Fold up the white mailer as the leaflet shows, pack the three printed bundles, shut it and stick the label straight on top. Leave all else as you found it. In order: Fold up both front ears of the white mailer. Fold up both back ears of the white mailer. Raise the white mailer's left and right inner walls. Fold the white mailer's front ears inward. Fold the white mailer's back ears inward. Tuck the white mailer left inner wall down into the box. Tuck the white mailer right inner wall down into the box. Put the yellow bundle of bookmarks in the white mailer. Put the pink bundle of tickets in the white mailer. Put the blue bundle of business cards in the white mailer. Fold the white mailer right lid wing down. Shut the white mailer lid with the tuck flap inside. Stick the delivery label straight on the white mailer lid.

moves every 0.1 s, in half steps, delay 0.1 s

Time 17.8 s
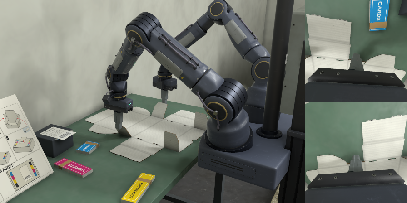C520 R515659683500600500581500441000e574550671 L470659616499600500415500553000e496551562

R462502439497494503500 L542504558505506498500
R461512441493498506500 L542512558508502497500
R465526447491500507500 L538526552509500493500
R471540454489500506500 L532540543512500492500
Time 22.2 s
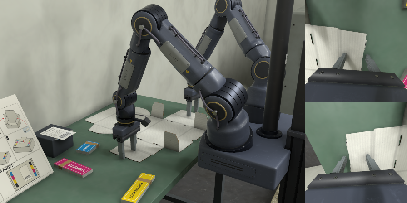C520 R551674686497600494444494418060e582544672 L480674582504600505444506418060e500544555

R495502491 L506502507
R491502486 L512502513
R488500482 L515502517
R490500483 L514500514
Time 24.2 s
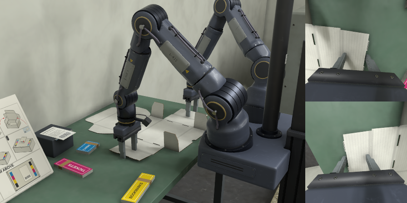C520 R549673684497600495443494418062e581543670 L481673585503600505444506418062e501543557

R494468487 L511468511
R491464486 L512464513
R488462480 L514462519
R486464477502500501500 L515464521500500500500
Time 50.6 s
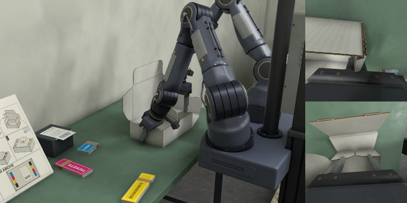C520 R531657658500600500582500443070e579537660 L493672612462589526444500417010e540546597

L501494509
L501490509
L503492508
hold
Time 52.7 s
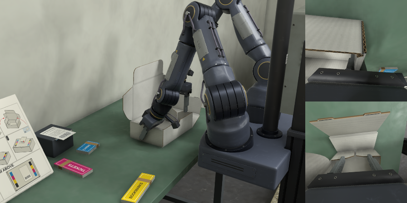C520 R531657659500600500582500443070e579537660 L493670613459587527444499417009e543545597

L501504498
L501508498
L501510498
L499514497
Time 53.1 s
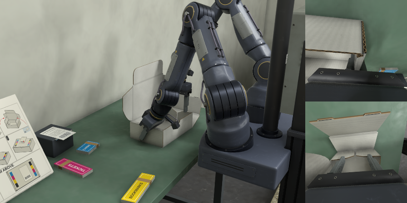C520 R531657658500600500582500443070e579537660 L493670612459587528444500417009e542545598

L499520497
L499524497
L499526497
L498528499
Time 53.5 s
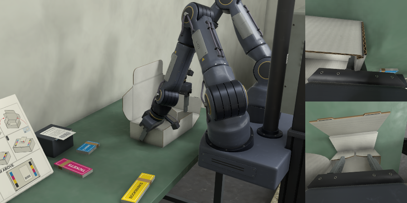C520 R531657658500600500582500443070e579537660 L493671612460588527444500417010e541546598

L498528499
Le515536532
hold
hold
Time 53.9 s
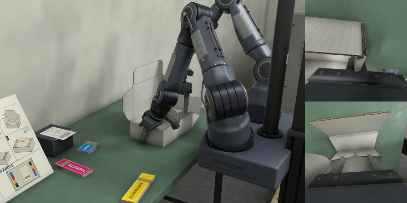C520 R531657658500600500582500443070e579537660 L493672612461588526444500417009e541546597

L496528500
L496530500
L496532500
L496532500
L496532500
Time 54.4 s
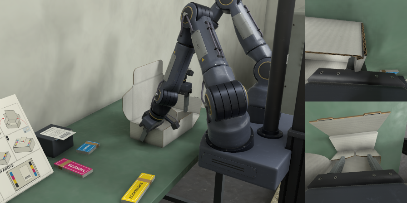C520 R531657658500600500582500443070e579537661 L493672612462589526444500417010e540546597

hold
hold
R520466504500516504490 L495514502
R538426513500536506500 L497500503
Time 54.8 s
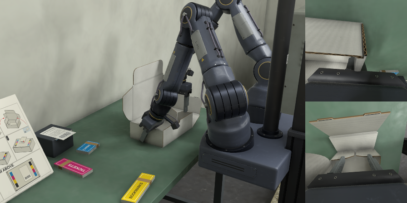C520 R533655659499600500580500440070e582535660 L493672612462589526444500417010e540546597

R543424526497558512500 L497498503
R543448539497576514500
R538468552498586516500
R535478559498588516500
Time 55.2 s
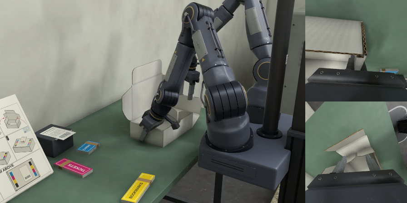C520 R541642667489599501539505408060e600527656 L493671612460588527444500417010e542546598

R531490573496586516500
R525498583497584514500
R525502590499584514500
R523512587499582514500
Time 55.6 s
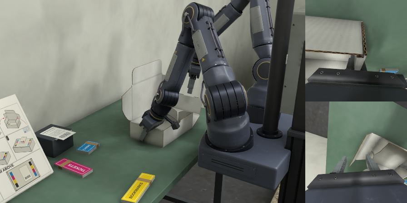C520 R547641685481598508476503403060e605525656 L493671613460587527444500417010e542546598

R518546568499564513500
R509576542499544508500
R492562499499522504500
R477526467
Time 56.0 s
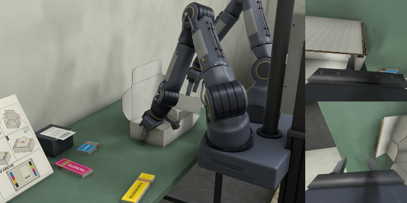C520 R548653694479597514444499417060e596530661 L493671613460587527444500417010e542546598

R465494443
R457480435
R456476433
R456478433
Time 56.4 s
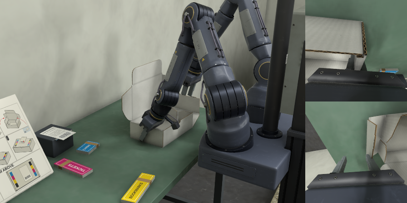C520 R540650682478597514443500418060e590528652 L493671612460587527444500417010e542546598

R457484431
R457490435
R464502445505500504500
R469516453507500509500
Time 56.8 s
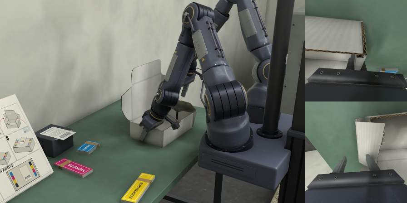C520 R531648669478596516443500418060e584526642 L493671612460587527444500417010e542546598

R477532465508498512500
R483540474508498512500
R481534471508500512500
R478528463507500509500
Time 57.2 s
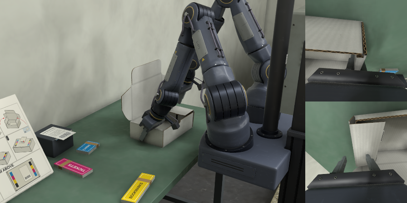C520 R526655662469593521443500418060e573529632 L493671612460587527444500417010e542546598

R481522467507500509500
R489522478505500509500
R501528496506498507500
R510536513506498507500
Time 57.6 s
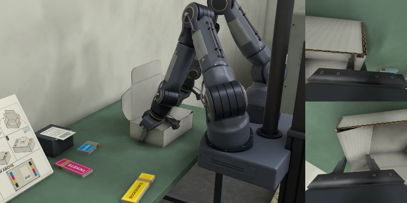C520 R524660658463589525444500417060e564534624 L493671612460587527444500417010e542546598

R514538519506500507500
R516536519504500506500
R511530515503500503500
R504524510
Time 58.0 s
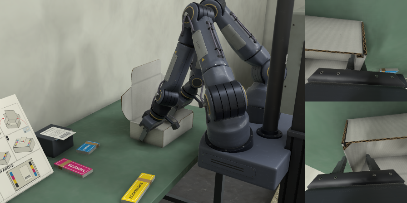C520 R526668662459587528444500417060e556541625 L493671613460587527444500417010e542546598

R501514503
hold
hold
R502502501500500500460
R502500501502500501460
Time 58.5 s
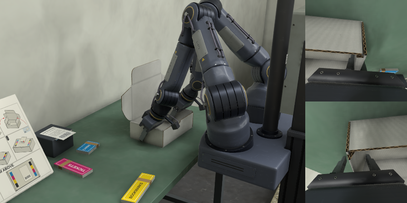C520 R526670662459587527444500417060e555543626 L493671613460587527444500417010e542546598

R501500503502500501460
hold
R501500503500502500460
R502500505502502501465
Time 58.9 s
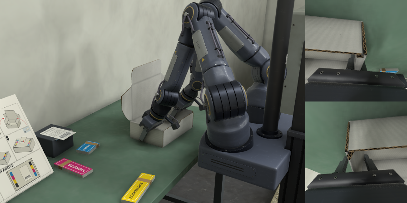C520 R526670661459587527445499417036e555543627 L493671613460587528443500418010e542546598

hold
hold
hold
hold
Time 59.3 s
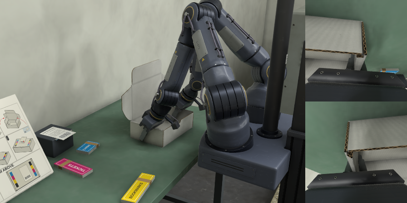C520 R526670662459587527444500417012e555543626 L493671613460587528443500417010e542546598

hold
hold
hold
hold
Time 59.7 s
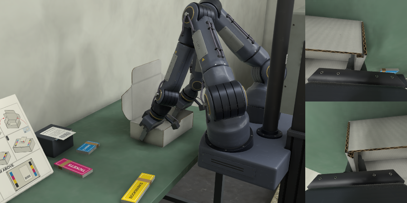C520 R526670662459587528444500417011e555543626 L493671613460587528444500417010e542546598

hold
R501500498
hold
hold
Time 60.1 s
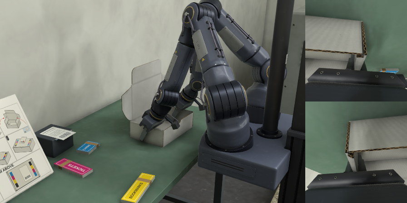C520 R526670662459587528444500417011e554543626 L493671613460587528444500417010e542546598

hold
R501500498500500500497
R501500498500500500497
R501500498500500500497
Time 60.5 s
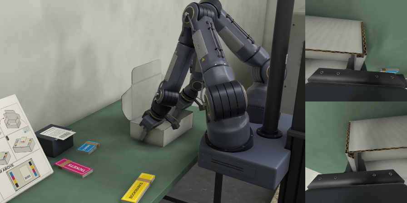C520 R526670662459587528444500417010e555543626 L493671613460587528444500417010e542546598

R501500498502500501497
R501500498502500501497
R501500498500500500497
hold
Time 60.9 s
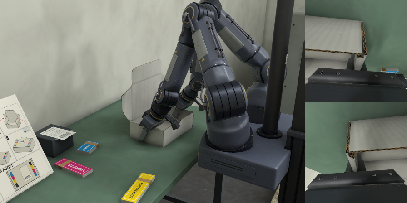C520 R526670663459587528444500417009e554543626 L493671613460587528444500417010e542546598

hold
hold
R501502498
R501506498e496506509
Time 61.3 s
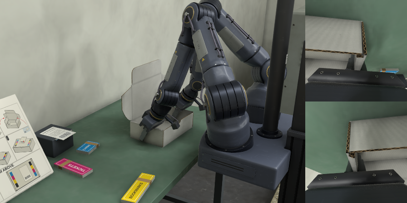C520 R526670663459587528444500417009e554543626 L493671613460587528444500417010e542546598

R501510498e493508512
R501514498e490512513
R501520498e487518512
R501524498e484522509
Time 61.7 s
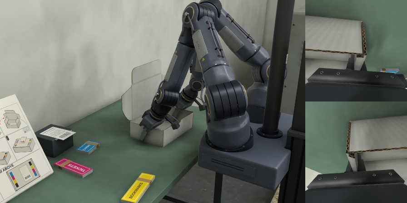C520 R526670663459587528444500417009e555543628 L493671613460587528444500417010e542546598

R501528496
R501530496
R501534496
R501536498
